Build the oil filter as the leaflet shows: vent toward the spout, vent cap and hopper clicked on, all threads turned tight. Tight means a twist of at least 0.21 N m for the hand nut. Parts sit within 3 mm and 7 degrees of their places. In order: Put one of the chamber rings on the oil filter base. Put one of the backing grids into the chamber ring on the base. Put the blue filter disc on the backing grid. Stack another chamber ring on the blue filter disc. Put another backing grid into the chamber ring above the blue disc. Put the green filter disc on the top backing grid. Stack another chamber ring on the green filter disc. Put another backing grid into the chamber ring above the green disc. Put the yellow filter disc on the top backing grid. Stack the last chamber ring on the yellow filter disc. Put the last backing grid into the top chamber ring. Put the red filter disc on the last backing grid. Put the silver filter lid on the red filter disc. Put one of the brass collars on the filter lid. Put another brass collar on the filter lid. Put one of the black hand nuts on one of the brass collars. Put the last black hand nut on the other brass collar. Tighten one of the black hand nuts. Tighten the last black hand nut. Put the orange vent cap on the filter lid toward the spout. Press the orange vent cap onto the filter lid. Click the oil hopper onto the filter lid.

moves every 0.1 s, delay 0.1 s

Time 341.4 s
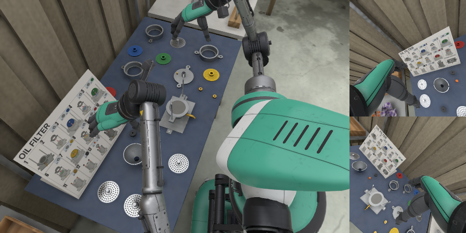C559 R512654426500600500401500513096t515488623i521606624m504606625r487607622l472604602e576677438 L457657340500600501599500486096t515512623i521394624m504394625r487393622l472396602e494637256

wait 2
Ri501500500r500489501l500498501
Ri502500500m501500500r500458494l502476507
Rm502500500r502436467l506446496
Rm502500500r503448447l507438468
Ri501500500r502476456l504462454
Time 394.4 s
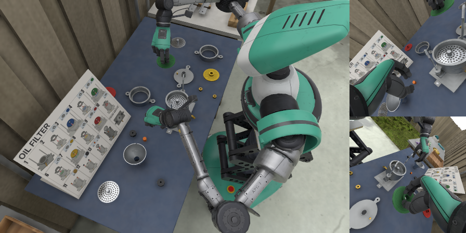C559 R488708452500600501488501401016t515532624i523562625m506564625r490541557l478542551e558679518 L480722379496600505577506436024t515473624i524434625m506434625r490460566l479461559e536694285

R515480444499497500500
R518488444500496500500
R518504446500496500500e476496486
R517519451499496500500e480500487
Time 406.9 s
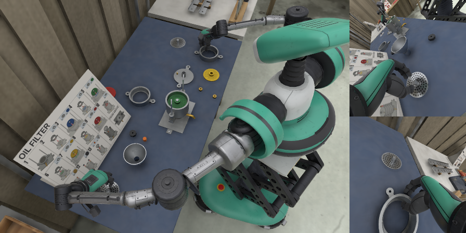C559 R538753519500600500455500589025t515527624i523567626m506567626r490540566l479539560e635691496 L429746322500600500448500415024t515473624i524434625m506434625r490460566l479461559e494685303

Rt500505500i500494500m500494500
hold
Rt500505500i500494500m500494500
Rt500505500i500494500m500494500
Rt500504500i500494500m500494500
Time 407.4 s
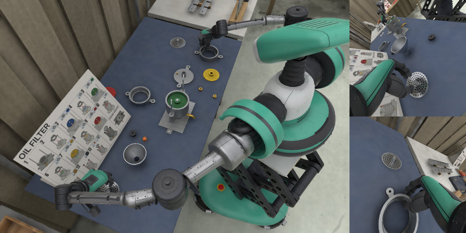C559 R538753519500600500455500589014t515532624i523561626m506561626r490540566l479539560e635691496 L429746322500600500448500415024t515473624i524434625m506434625r490460566l479461559e494685303

Rt500505500i500493500m500494500
Rt500505500i500493500m500494500
Rt500505500m500494499
Rt500501500i500496499m500498499
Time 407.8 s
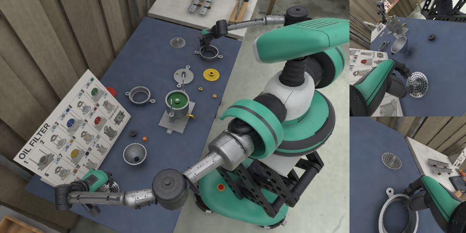C559 R538753519500600500455500589003t515536625i524554627m506554626r490540566l479539560e635691496 L429746322500600500448500415024t515473624i524434625m506434625r490460566l479461559e494685303

Rt502518493i497489495m499492495r500500498l500500498
Rt504534482i495482491m498484490r500500497
Rt506544472i493477487m498480486l501500497
R500493499t506542473m498480487r500500497e500495500
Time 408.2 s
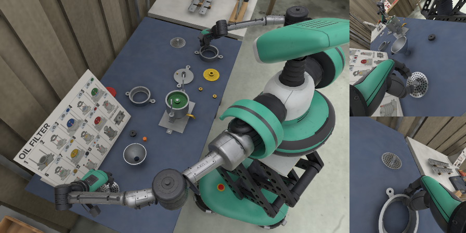C559 R538753519500600500455500589000t516538624i524552626m507552625r490540564l478539558e635692496 L429746322500600500448500415024t515473624i524434625m506434625r490460566l479461559e494685303

R500481499t506543473i492476487m497479487r500500497l501501497e501490501
R497468493500497500500i492477488r500500497e501488501
R491460481499493500500r500500497l500500498e499486502
R486456469499489500500r500500497l500500498
